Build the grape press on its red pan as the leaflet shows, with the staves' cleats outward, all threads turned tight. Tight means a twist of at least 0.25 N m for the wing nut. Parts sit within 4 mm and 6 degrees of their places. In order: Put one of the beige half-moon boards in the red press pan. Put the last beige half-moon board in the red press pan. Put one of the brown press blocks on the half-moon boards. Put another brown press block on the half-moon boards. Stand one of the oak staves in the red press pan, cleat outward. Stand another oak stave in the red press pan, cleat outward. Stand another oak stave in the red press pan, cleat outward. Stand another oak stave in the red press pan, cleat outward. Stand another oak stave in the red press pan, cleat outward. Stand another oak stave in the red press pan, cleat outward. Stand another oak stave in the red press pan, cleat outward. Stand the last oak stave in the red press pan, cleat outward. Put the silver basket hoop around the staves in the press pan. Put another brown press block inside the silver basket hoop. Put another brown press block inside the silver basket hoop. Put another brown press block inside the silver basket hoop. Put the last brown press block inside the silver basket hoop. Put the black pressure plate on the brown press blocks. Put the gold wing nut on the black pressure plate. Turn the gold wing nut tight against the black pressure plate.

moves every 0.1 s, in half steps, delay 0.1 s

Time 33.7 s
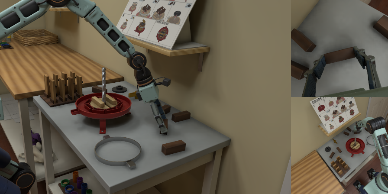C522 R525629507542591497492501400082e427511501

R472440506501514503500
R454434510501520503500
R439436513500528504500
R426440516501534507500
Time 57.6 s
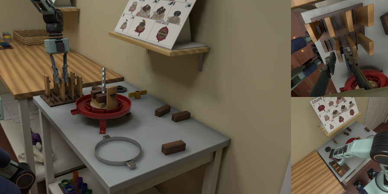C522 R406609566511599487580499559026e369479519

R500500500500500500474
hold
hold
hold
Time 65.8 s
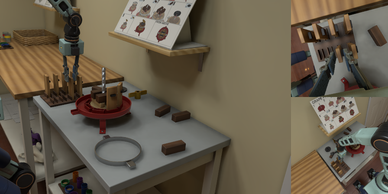C522 R416608572489598515580500560026e380480514

hold
R500500500500500500474
hold
hold
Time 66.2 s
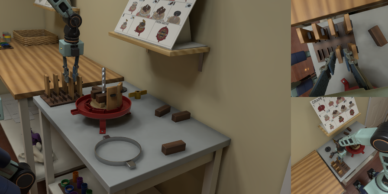C522 R416608572489598515580500560019e380480514

hold
hold
hold
hold
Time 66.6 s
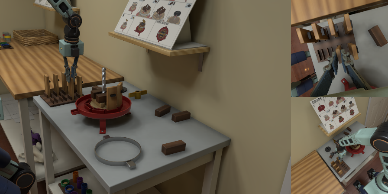C522 R416609572489598515580500560011e380480514

hold
R500478500
R501458498500502500500
R504450488497510501500
R510450476495520502500
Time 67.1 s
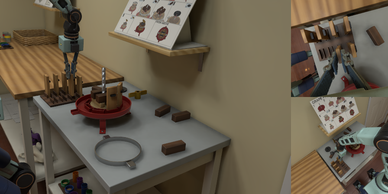C522 R416601571490598514582500557011e377478510

R520450461493534501500
R529452445490548502500
R531462435488556501500
R533468432487560500500
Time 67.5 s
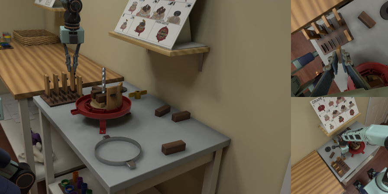C522 R422591560493599511596504526011e371474502

R533474432488562501500
R534476430489564499500
R536480431490562497500
R536480431490564497500
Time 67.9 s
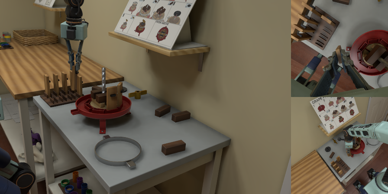C522 R429586544498600506598504479011e368473497

R535482433491564495500
R535484433492564494500
R537488433492562494500
R540488433495564493500
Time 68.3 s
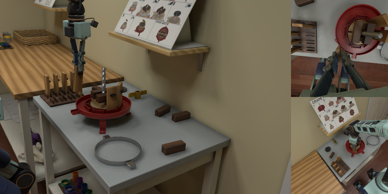C522 R437582530503600500576498435011e367472493

R540490435496566491500
R539490437498566490500
R541494438499566488500
R543498443502564488500
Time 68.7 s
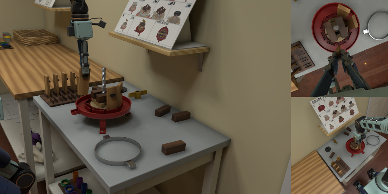C522 R447580515508600496534494406011e367472491

R544504455504562488500
R543512466506558488500
R541522483508546489500
R532530494510534489500
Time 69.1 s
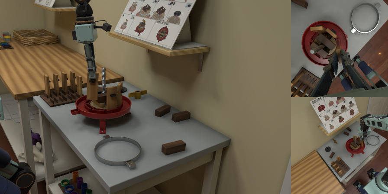C522 R455582508514599496495497400011e369472492

R522538500506520492500
R509536500e516506522
R502522501
R499506502500500500500
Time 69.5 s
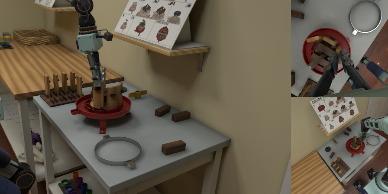C522 R459590508518598498483501401011e374474497

hold
hold
R499504502
R501510503
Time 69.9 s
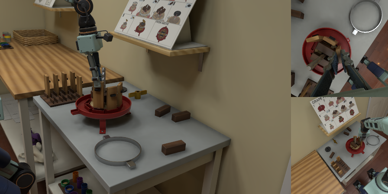C522 R459590508518598498483501402011e374474497

R502512501
R500510500
R498518499
R500526500
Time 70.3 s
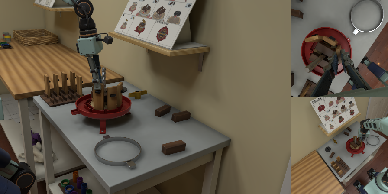C522 R459593508517598498483501402011e376474498

R502522501
R500512500
hold
hold
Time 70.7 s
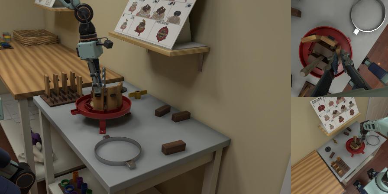C522 R459596508518598498483501402011e377475499

R500506500500500500515
hold
hold
R500500500
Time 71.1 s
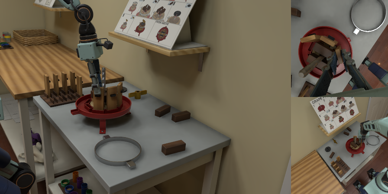C522 R459597508517598498482501402022e377475499

R498494499
R497480501
R492462503
R485448508500502500500
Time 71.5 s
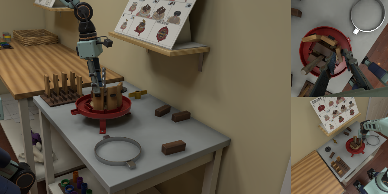C522 R458592508518598498483501402026e374474497

R479444514499504502500
R468450535503512504500
R456460558504518505500
R449472577503524506500
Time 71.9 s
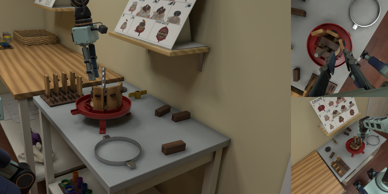C522 R451581516516599498474502403026e366472492

R449482589503528508500
R451492599505530507500
R456498601505530507500
R457504600505530507500
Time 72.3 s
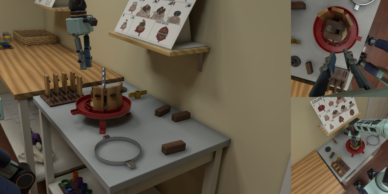C522 R440579537510599498454503411026e366472495

R460510603505530507500
R461514601505530507500
R464518601505530507500
R464526599505530507500
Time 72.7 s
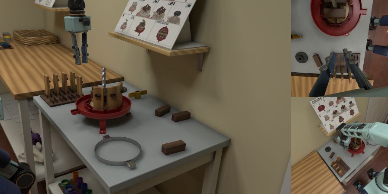C522 R431582559504600499434502425026e369475507

R465534594503528506500
R471544582503524504500
R480550560503518504500
R489550535504510502500
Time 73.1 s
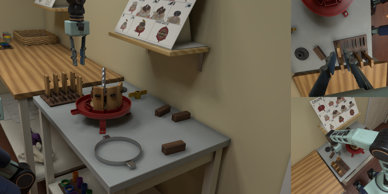C522 R424591577500600500421500438026e372480520

R495542513
R498524504
R502508501502500501500
R501500498
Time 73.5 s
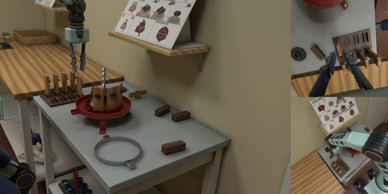C522 R424597579500600500420500440026e373482523

hold
hold
hold
R500522500
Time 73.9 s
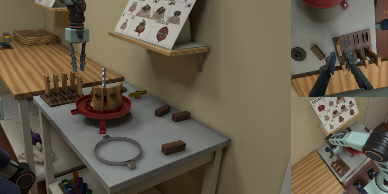C522 R424597579499600501420500440026e373482523

R500542500
R500550500
R500544500
R501532498
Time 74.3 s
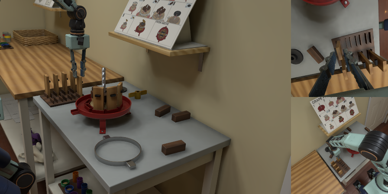C522 R424607579499600501420500440026e376485527

R500516500
R500506500
R500502500
hold
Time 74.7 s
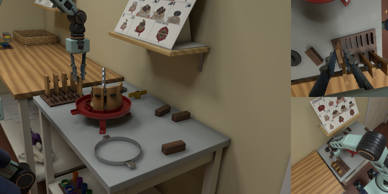C522 R424609579499600501420500440026e376485528

R500500500500502500474
hold
hold
hold
hold
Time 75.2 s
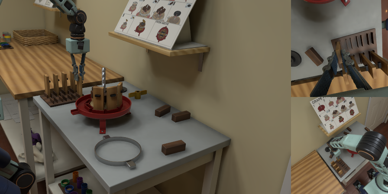C522 R424609579499600501420500440011e376485528

hold
hold
hold
R500480500
R501460498
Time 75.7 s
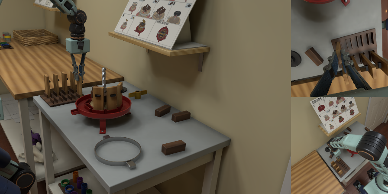C522 R424609579499600501420500440011e376485527

R508448493
R523446485
R547442470501500498500
R566440455
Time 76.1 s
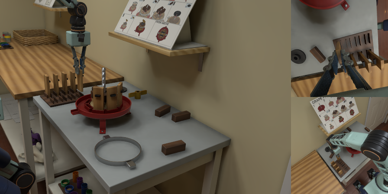C522 R428597577500600501420500440011e375481521

R579448444501500498500
R589456438501498498500
R590464434502500496500
R589470433
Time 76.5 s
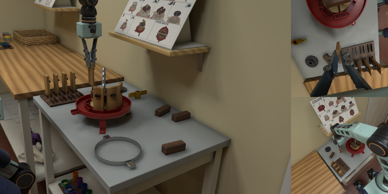C522 R446586564501600503420503440011e380480516

R588476431
R586482425
R580492420499502502500
R570502421499504502500
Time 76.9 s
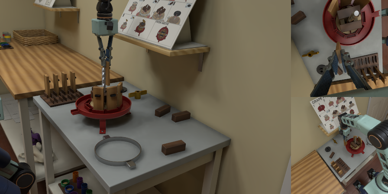C522 R465581548502600503420503440011e389483513

R551520436497504501500
R533532454497502501500
R517538475497502501500e520516513
R507540490
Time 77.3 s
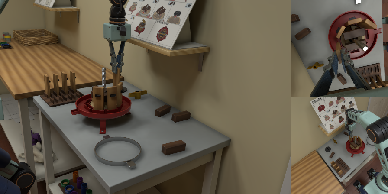C522 R476586535500600502418501442011e396487514

R501524498
hold
hold
hold
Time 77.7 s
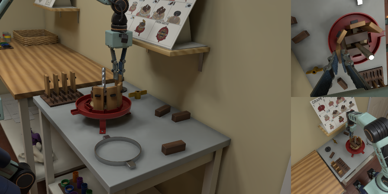C522 R476590535500600501418501442011e397488515

R499504502
R499508502
R500510500
R500510500
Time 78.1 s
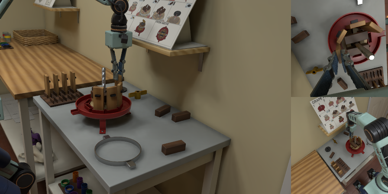C522 R476591535500600501418501442011e397488515

R500518500
R500526500
R500522500
R500512500
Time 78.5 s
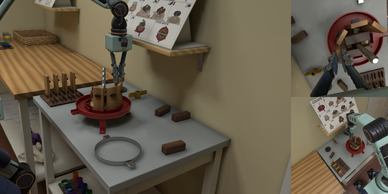C522 R476596535500600501418500443011e398489516

hold
hold
R500502500501500503515
hold
